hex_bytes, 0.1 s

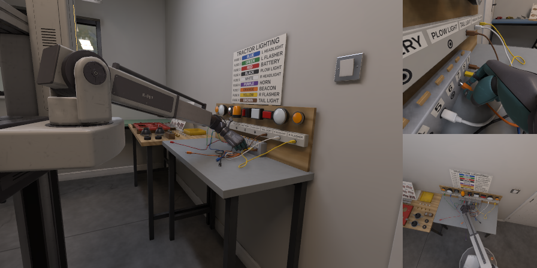R 250 269 1098, 57 77 27, 43 0 -91, 0, tips 16 41 121, 20 62 123, 7 33 70, -8 28 64, -17 31 56. Base. Camera 1074, 0 17 99, 100 -2 0

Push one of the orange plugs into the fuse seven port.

7E47FF7EF800800800FEF800800800800800800800800800800800800800800800800800800
